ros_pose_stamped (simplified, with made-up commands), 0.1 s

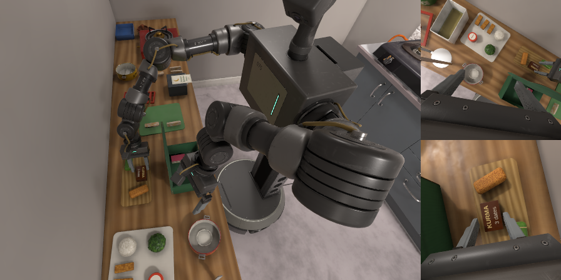R 638 -44 54, 5 37 -93, 99 -14 0, 53. L 486 240 319, 37 6 -93, 16 -99 0, 110. Base. Camera 528 484 931, -22 -53 -82, -94 33 4
right_pose: {position: {x: 0.6377, y: -0.0441, z: 0.0538}, orientation: {x: -0.741, y: -0.643, z: -0.144, w: 0.125}}
right_gripper: {position: 0.0532}
left_pose: {position: {x: 0.4864, y: 0.2396, z: 0.3186}, orientation: {x: -0.979, y: -0.077, z: -0.189, w: 0.016}}
left_gripper: {position: 0.1100}
base: {forward: 0.0000, left: 0.0000, turn_left: 0.000}

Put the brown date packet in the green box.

right_pose: {position: {x: 0.6378, y: -0.0440, z: 0.0336}, orientation: {x: -0.741, y: -0.643, z: -0.145, w: 0.124}}
left_pose: {position: {x: 0.4863, y: 0.2395, z: 0.3188}, orientation: {x: -0.979, y: -0.077, z: -0.189, w: 0.016}}
